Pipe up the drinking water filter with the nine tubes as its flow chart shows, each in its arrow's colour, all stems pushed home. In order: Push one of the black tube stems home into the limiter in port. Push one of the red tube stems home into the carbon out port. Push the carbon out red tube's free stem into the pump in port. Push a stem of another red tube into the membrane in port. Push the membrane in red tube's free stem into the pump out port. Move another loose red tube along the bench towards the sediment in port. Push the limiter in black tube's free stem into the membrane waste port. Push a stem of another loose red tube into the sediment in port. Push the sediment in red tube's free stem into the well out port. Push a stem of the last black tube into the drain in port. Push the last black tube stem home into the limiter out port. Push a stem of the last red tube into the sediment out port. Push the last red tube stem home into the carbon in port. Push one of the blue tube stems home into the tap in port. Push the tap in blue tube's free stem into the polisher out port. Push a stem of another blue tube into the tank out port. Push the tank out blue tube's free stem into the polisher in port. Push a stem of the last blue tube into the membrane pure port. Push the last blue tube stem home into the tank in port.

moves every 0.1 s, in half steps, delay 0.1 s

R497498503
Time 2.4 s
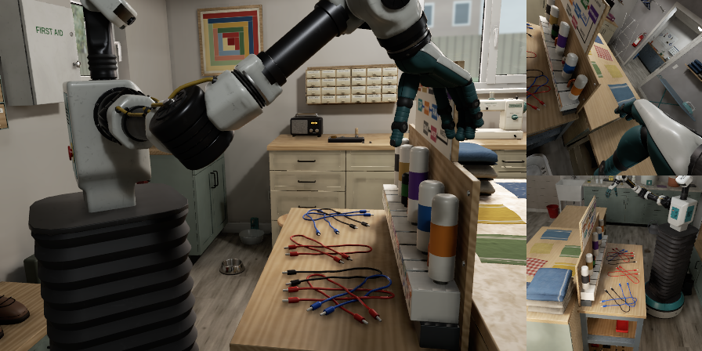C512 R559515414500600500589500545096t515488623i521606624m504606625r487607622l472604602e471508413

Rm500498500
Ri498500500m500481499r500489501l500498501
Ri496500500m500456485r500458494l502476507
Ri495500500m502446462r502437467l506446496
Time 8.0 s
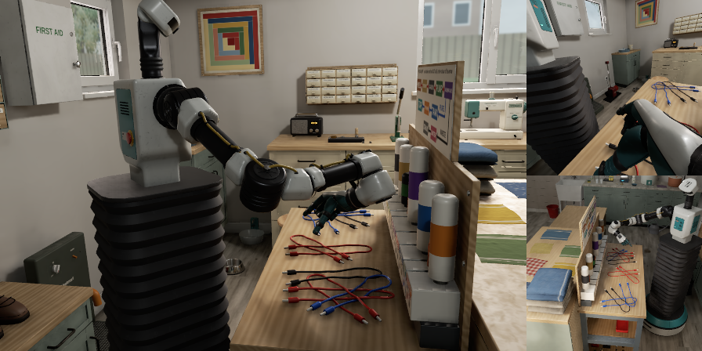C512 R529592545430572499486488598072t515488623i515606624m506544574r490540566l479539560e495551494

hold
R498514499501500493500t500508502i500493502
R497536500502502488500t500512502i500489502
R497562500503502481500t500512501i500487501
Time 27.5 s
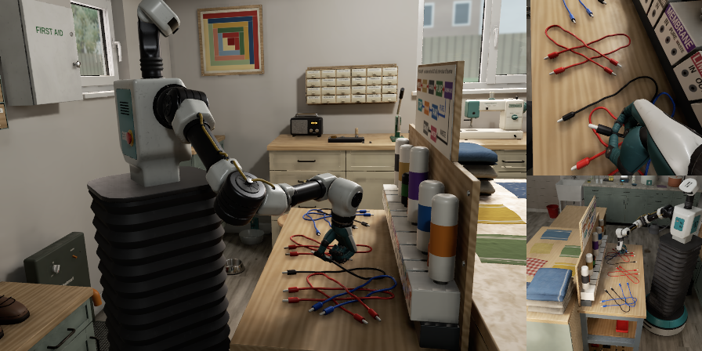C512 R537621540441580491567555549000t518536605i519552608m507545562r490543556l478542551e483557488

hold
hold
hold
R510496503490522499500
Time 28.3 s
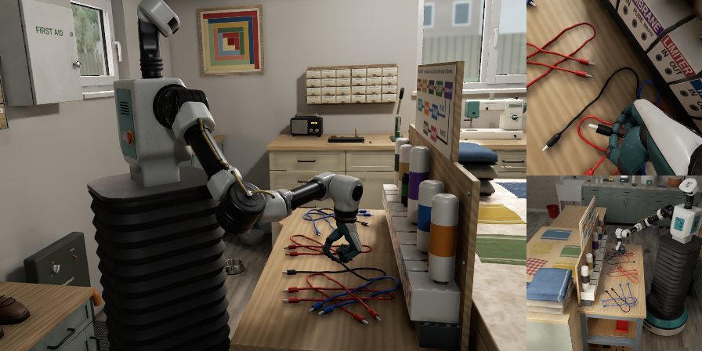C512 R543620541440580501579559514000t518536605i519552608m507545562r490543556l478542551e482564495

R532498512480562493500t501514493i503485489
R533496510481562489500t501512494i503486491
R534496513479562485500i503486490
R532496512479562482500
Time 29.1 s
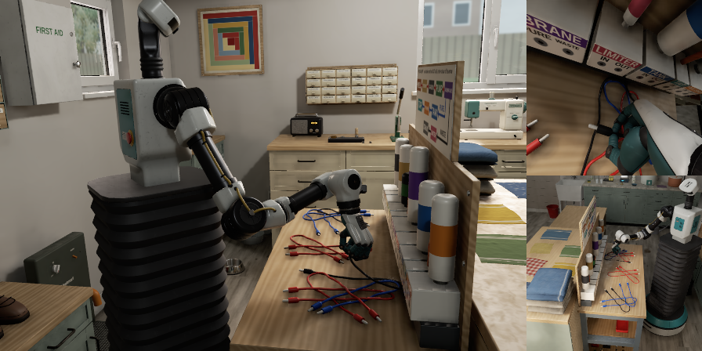C512 R557621546465591520567540437000t518536605i519552608m507545562r490543556l478542551e482579518

R532498514483560477500t502515492i504483488
R530496515484558473500t501514493i503485489
R528496516483556470500t501512494i503486490
R527496518485554466500
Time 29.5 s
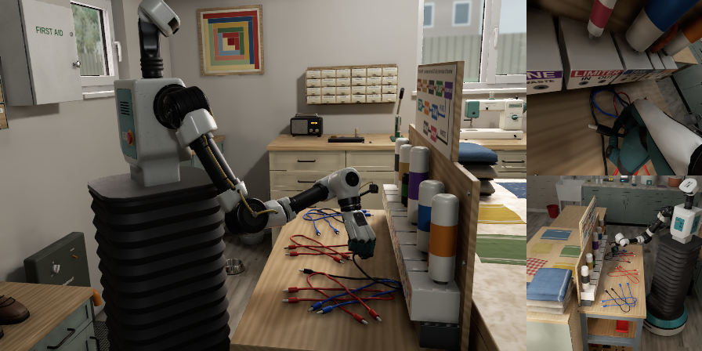C512 R564621549488597519542523412000t518536605i519552608m507545562r490543556l478542551e484583533

R526498519484552463500
R524498518486550461500
R521498518487546463500
R518498516490540465500
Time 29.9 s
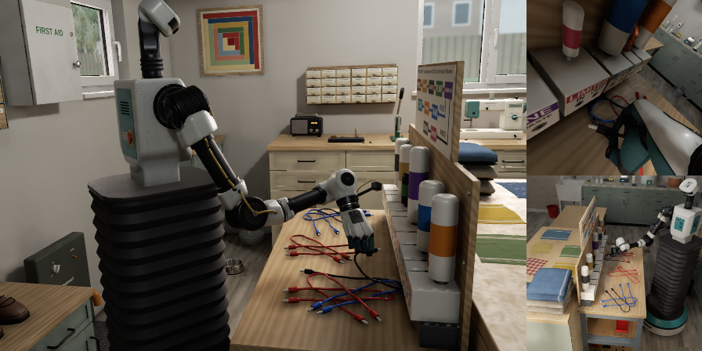C512 R570621552516598509513507401000t518536605i519552608m507545562r490543556l478542551e483584545

R514498514491532471500
R511498512491526477500
R506498508493520481500
R503498505
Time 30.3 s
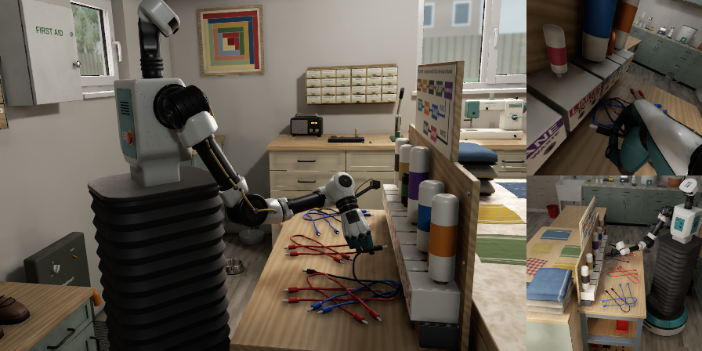C512 R574621554534594498493501400000t518536605i519552608m507545562r490543556l478542551e483584553

hold
hold
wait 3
R496496499
hold
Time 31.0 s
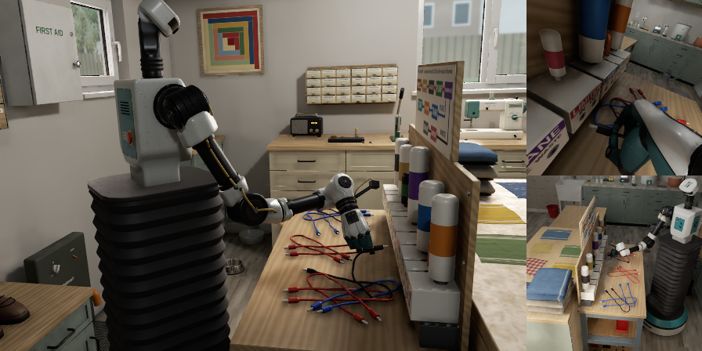C512 R575621554537593496490500400000t518536605i519552608m507545562r490543556l478542551e483584555

hold
hold
R499496502500510506500
R500496503501520511500
R506494502503528515500
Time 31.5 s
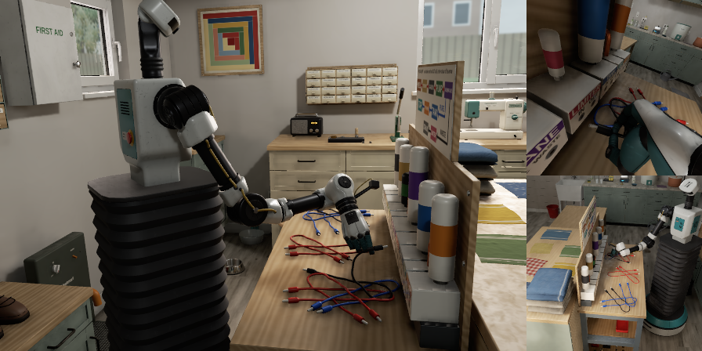C512 R574621554536593496489500401000t518536605i519552608m507545562r490543556l478542551e484583555

R507496501504530517500
R511496499504526514500
R511496499504520511500
R506496500502512507500
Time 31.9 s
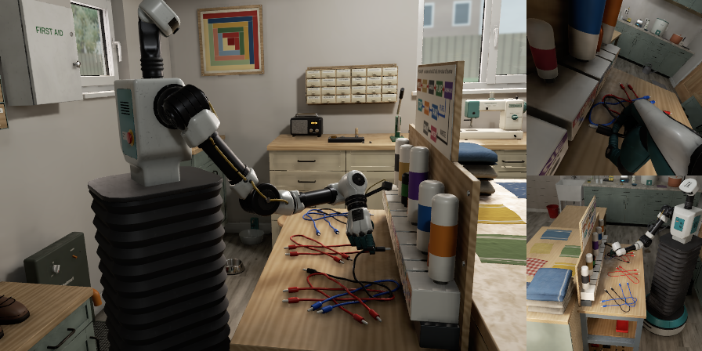C512 R576621554526596492471500404000t518536605i519552608m507545562r490543556l478542551e493577560

hold
hold
hold
R502496501
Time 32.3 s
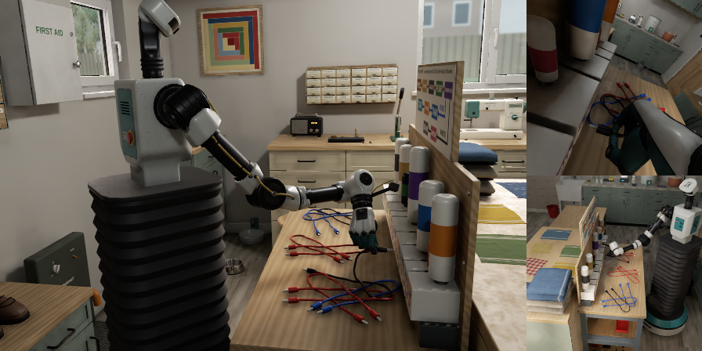C512 R577621554522597492466500406000t518536605i519552608m507545562r490543556l478542551e497574561

R506496500500498500500
R510494498
R510494498
R511494499
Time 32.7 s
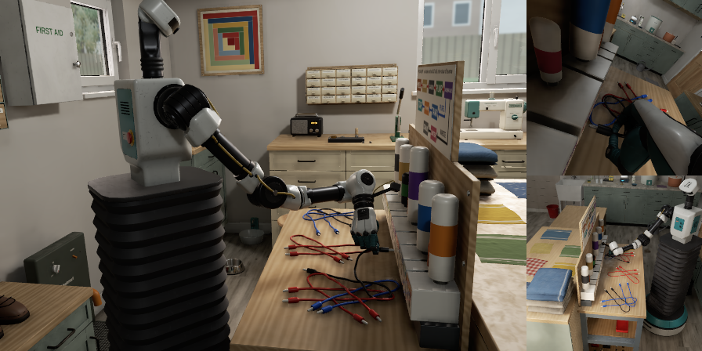C512 R578621553522597492467500406000t518536605i519552608m507545562r490543556l478542551e498573561

R510496498
R507496498
hold
Rt501514493i503485489
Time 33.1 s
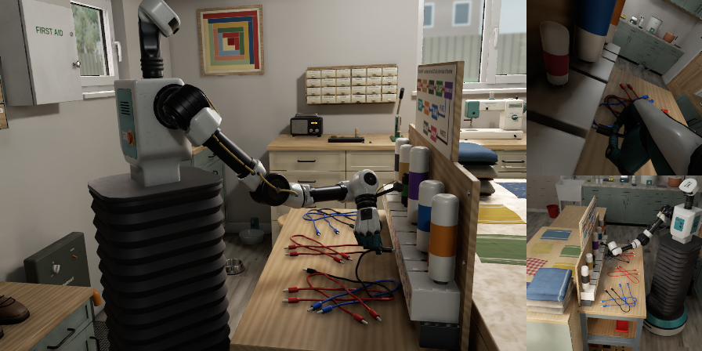C512 R580621553522597492467500406000t518536605i519552608m507545562r490543556l478542551e500571562

Rt502517491i504482487
Rt502519488i504480484
Rt503523485i506477480
R503494500500500497500t503525483i506475478
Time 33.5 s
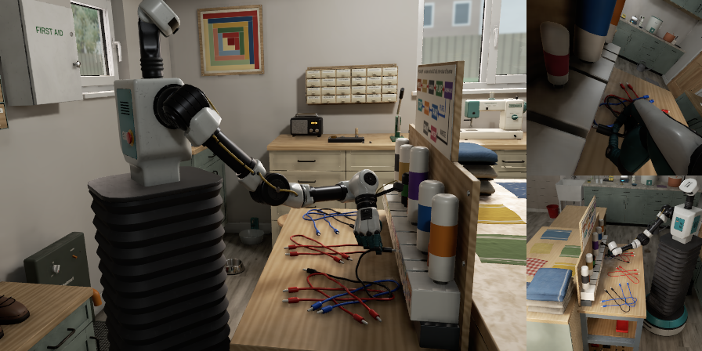C512 R580621553522597492467500406000t518536605i519552608m507545562r490543556l478542551e500571562

R507494498498498493500t504526482i507475477
R511494499498494487500
R515494497495494485500
R520490498495494485500
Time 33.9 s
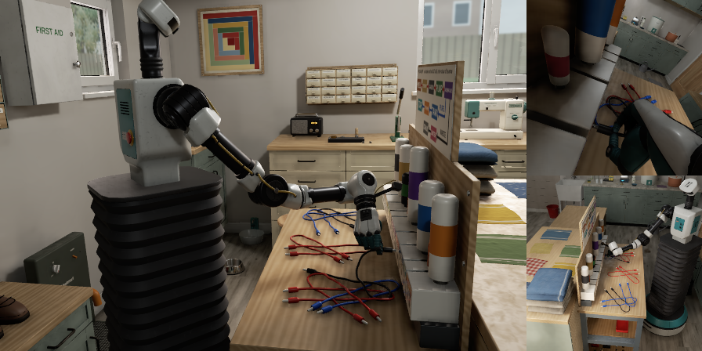C512 R581621553527596491469500405000t518537605i519552608m507545562r490543556l478542551e499572562

R520492498496496489500
R520490501i507474476
R521488500
R523488498
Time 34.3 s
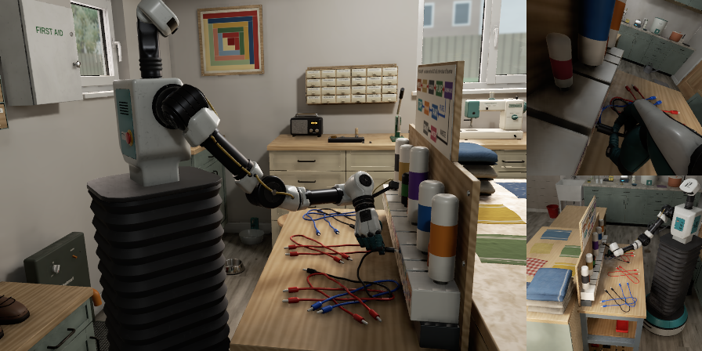C512 R582621553532594490471500404000t518538605i519553608m507545562r490543556l478542551e498573562

R523488498
hold
R515490497
R507492495
R502494494
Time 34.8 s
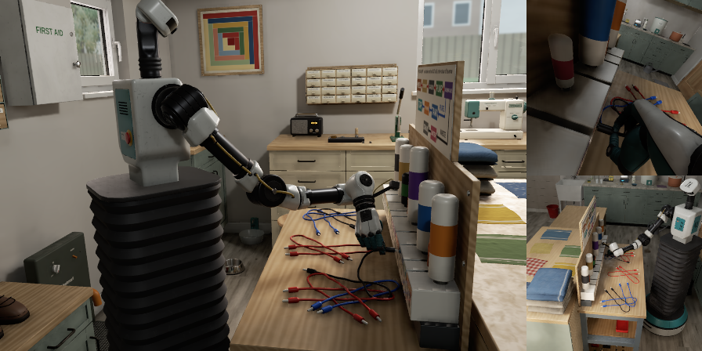C512 R583621553532594490471500404000t518538605i519553609m507545562r490543556l478542551e498573562

hold
hold
hold
R509490502
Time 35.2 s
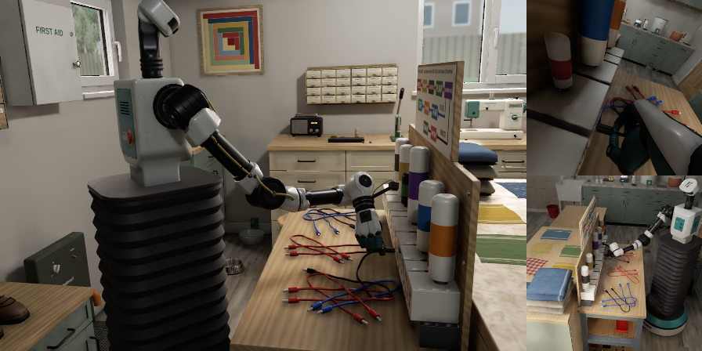C512 R582622553532594490471500404000t518538605i519553609m507545562r490543556l478542551e497574561

R513488503
R517488504
R521486503
R524486502
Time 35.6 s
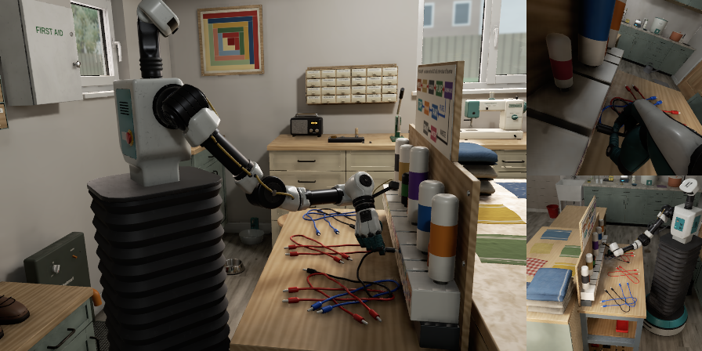C512 R583622553532594490471500404000t518538605i519553608m507545562r490543556l478542551e498573562

R526486501
R526486504
R526484504t504524482
R526484501
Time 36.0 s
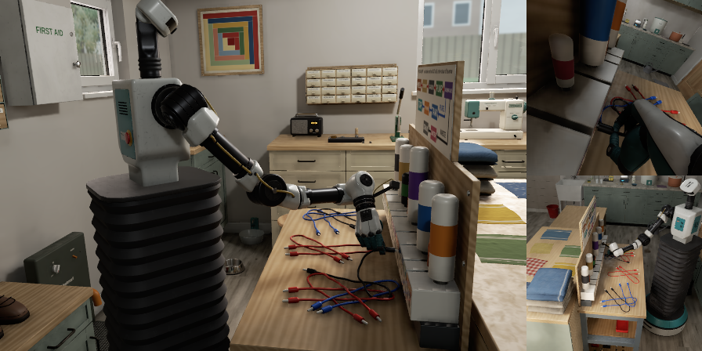C512 R583621553532594490470500404000t518539605i519554608m507545562r490543556l478542551e499572562

R524482497
R524484494
R522486493
R522488495
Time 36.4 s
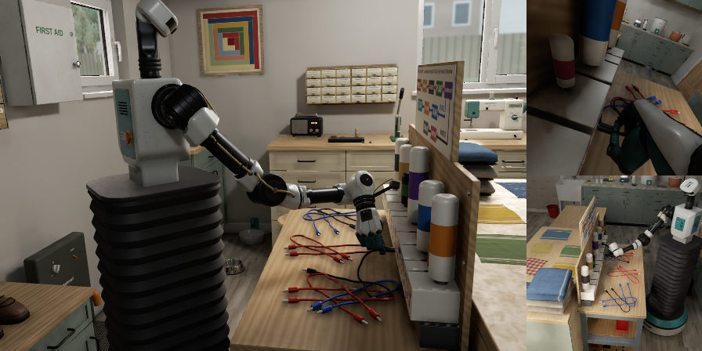C512 R583621554532594490470500404000t517540605i519555609m507545562r490543556l478542551e499572562

R525492498
R524490499
R523486498
R507488498
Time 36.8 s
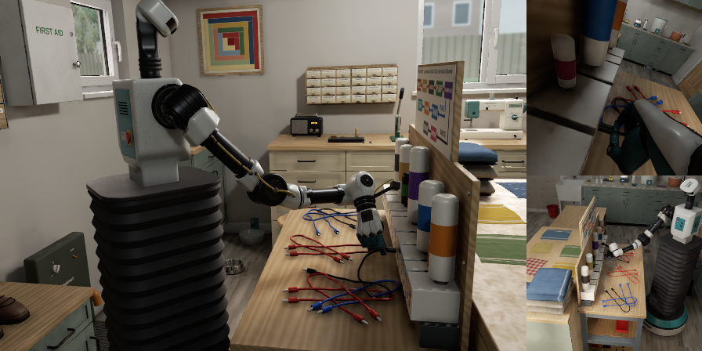C512 R584622553532594490471500404000t517540605i519555608m507545562r490543556l478542551e499572562

R497492495
R495492493
hold
hold
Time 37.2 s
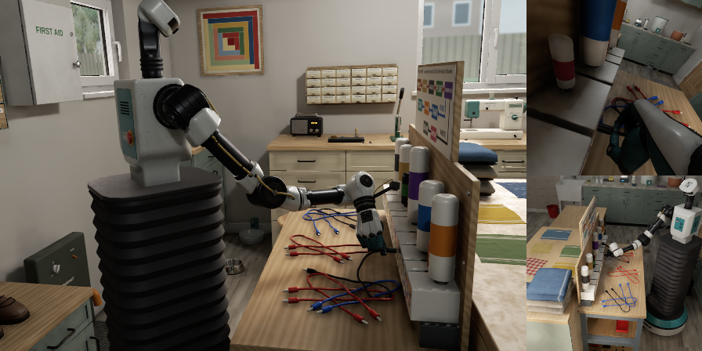C512 R583622553533594490471500404000t518539605i519554608m507545562r490543556l478542551e497573561

hold
R498492499t503521484i506475479m500500501r500500501l500500501
Rt502509493i503488490m500499505r500499502l501499503
Rt500495500i500505498m500497508r500499505l501498507
R497492500t500489503i499512500m499499509r500498505l500498505
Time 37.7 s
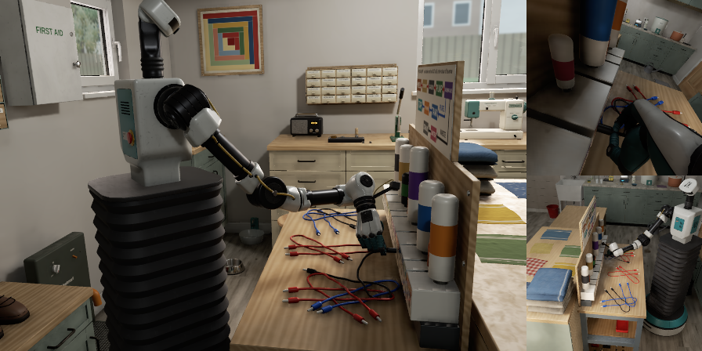C512 R583622553532594490471500404000t518538605i519554608m507544566r490543558l478541553e497574561

Rt500487504i498514500
Rt500491502i499509500m500501504r500500502l500500502
Rt500498499i500502500r500500502
Ri500499500m500500501r500500502l501500502
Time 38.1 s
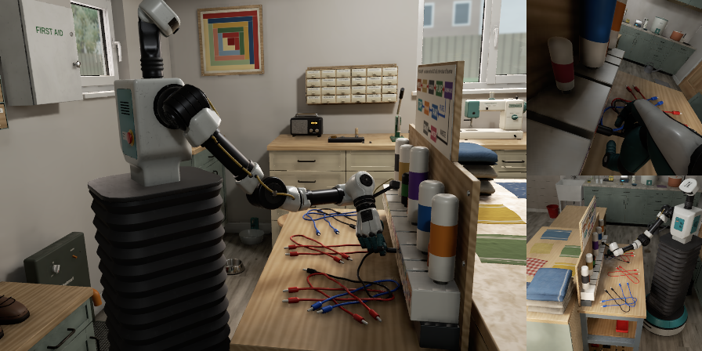C512 R583621552533594490471500404015t517526608i517568607m506544574r490541562l478539558e497574561

Rr500500502
R496496499r500500502
R494490500
R494480500r500499501
R493468502r500499501
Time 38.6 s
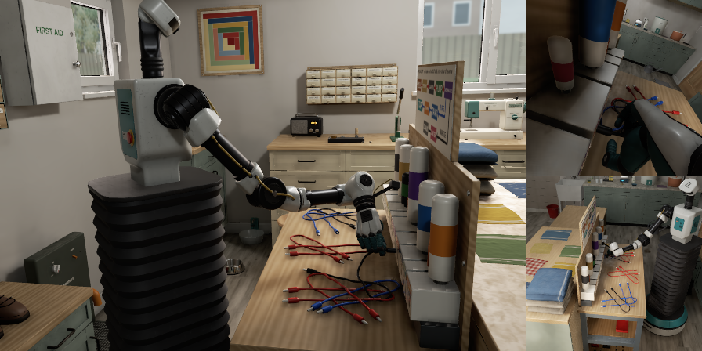C512 R583621552533594490471500404013t518527606i517567607m506544574r490541565l479539559e497574561

R492462501
R492460501
R489462501
R485464503
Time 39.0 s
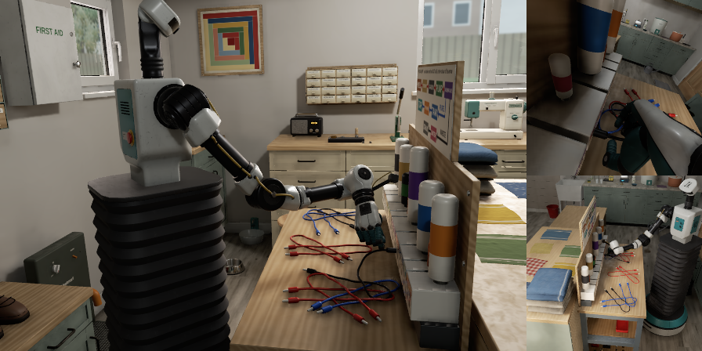C512 R582615553533594490471500404013t518527606i517567607m506544574r490540566l479539559e496574560

R483466504
R486470504
hold
hold
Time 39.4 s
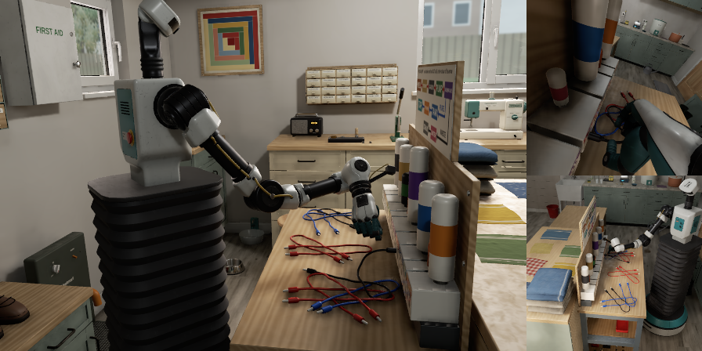C512 R580609553533594490471500404013t517527606i517567607m506544574r490540566l479539559e495575559

hold
B501501501
B505505510
B512512527
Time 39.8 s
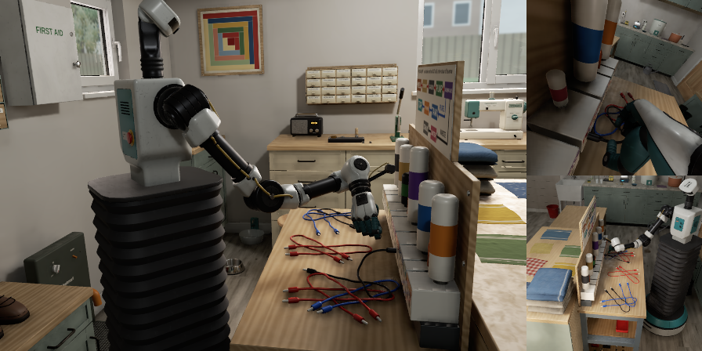C512 R580609554533594490471500404013t518527606i517567607m506544574r490540566l479539559e495576560

R498496506 B519520546
B525527559
B527530563
B526529560
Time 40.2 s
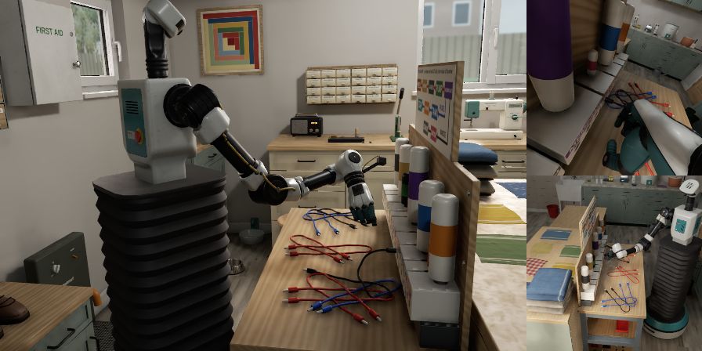C512 R584609588534594495484501401013t518527606i517567607m506544574r490540566l479539559e499576579

B522524551
B515516535
B507507517
hold
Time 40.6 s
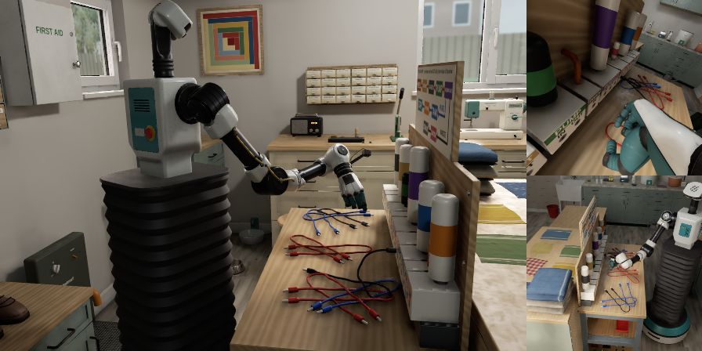C512 R583609622534594499497500400013t517527606i517567607m506544574r490540566l479539559e500576603

hold
hold
hold
hold
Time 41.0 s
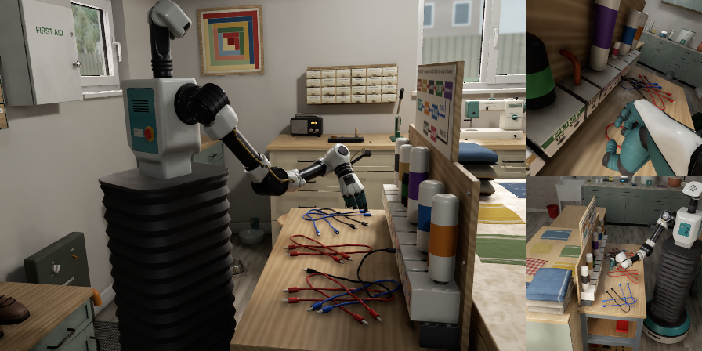C512 R584609620534594500497501400013t517527606i517567607m506544574r490540566l479539559e501576604

hold
hold
hold
hold
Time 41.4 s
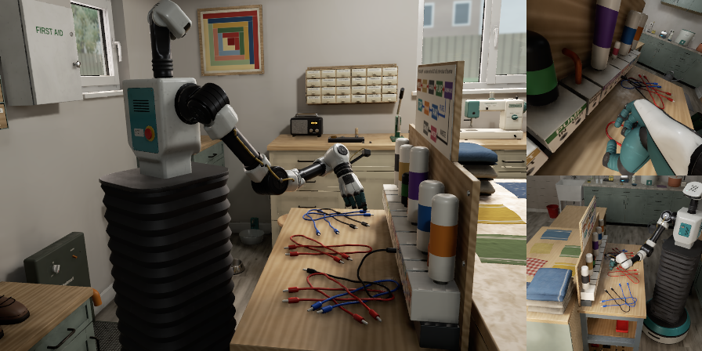C512 R583609621534594499497500400013t517527606i517567607m506544574r490540566l479539559e501576604

hold
hold
R489498504500486500500
R480500504500472503500
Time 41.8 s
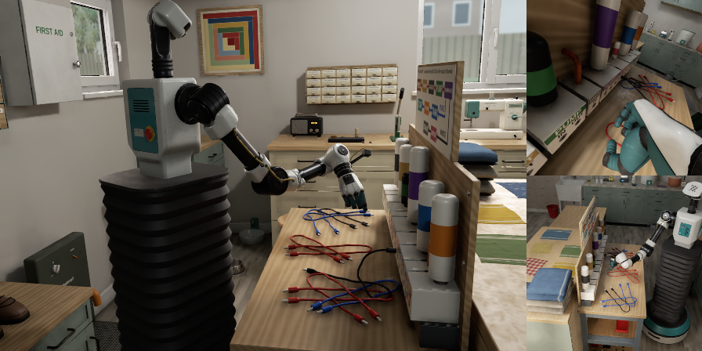C512 R584609621534594499497500400013t517527606i517567607m506544574r490540566l479539559e501576604

R469504505499456504500
R468504507499446504500
R462508507499438504500
R462508510498436506500
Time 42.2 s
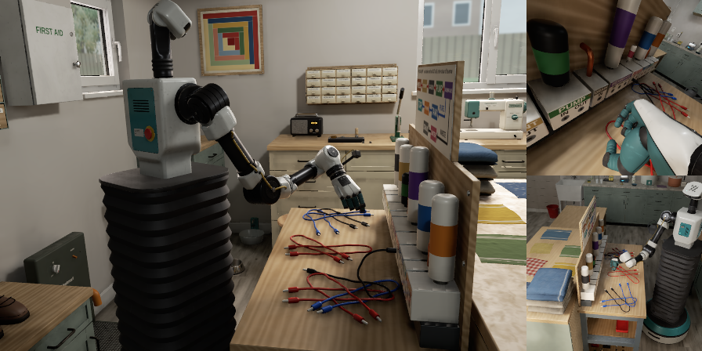C512 R578610622530595509527500404013t517527606i517567607m506544574r490540566l479539559e494581598

R460510510498434506500
R461508512496434505500
R461508509496434505500
R462508510496434505500
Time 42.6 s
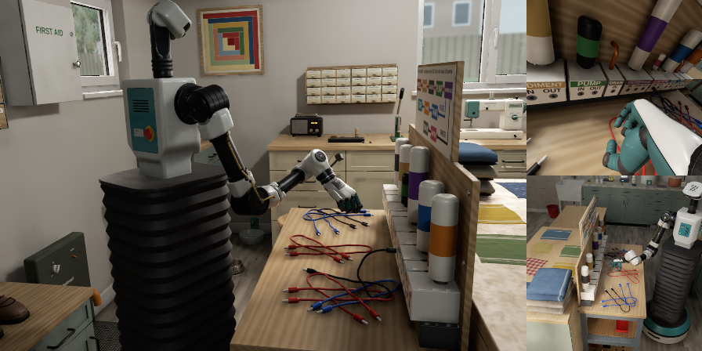C512 R571612624521596518565500424013t517527606i517567607m506544574r490540566l479539559e484588588

R461508512496434505500
R461508512495436503500
R461508512495434503500
R464508511496434502500
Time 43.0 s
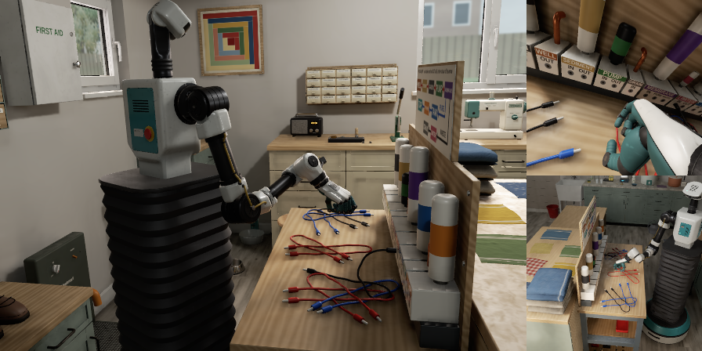C512 R564615627510597521591500458013t517527606i517567607m506544574r490540566l479539559e477590577

R463508513496434502500
R463510513494434500500
R463510513493434499500
R463508513493434499500
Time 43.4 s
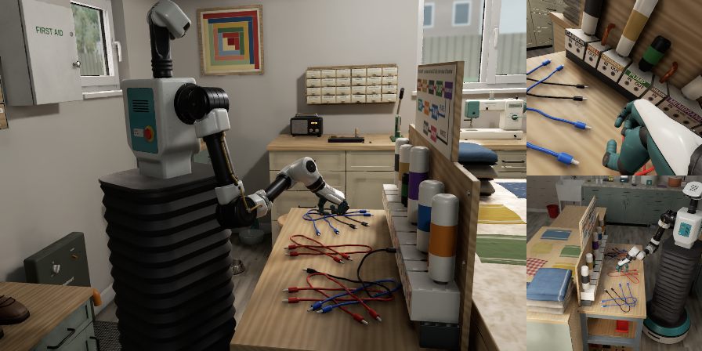C512 R556617629500598520600500500013t517527606i517567607m506544574r490540566l479539559e475590566

R463508513494434500500
R464508514496434499500
R464510514496434499500
R463508516495434496500
